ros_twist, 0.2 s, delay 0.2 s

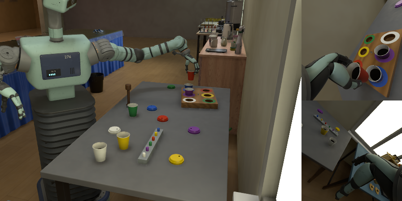R 511 -236 215, 0 0 -100, 82 57 0, 81, tips 13 -10 103, 18 89 104, 3 90 105. L 115 798 145, 0 -1 -100, -86 -51 1, 40, tips 12 -13 105, 20 -66 105, 5 -65 105. Base. Camera 1475 -204 575, -83 43 -35, 46 89 0

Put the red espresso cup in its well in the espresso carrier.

right_twist: {linear: {x: 0.000, y: 0.000, z: 0.000}, angular: {x: 0.00, y: 0.00, z: 0.00}}
right_gripper: {position: 0.081}
right_thumb: {thumb_x: 0.000, thumb_y: 0.000, thumb_z: 0.000}
right_index: {index_x: 0.000, index_y: 0.000, index_z: 0.000}
right_middle: {middle_x: 0.000, middle_y: 0.000, middle_z: 0.000}
left_twist: {linear: {x: 0.111, y: 0.096, z: -0.044}, angular: {x: -0.02, y: -0.02, z: 0.38}}
left_gripper: {position: 0.025}
left_thumb: {thumb_x: 0.004, thumb_y: -0.004, thumb_z: -0.001}
left_index: {index_x: 0.000, index_y: 0.000, index_z: 0.000}
left_middle: {middle_x: 0.000, middle_y: 0.000, middle_z: 0.000}
cmd_vel: {linear: {x: 0.000, y: 0.000}, angular: {z: 0.00}}
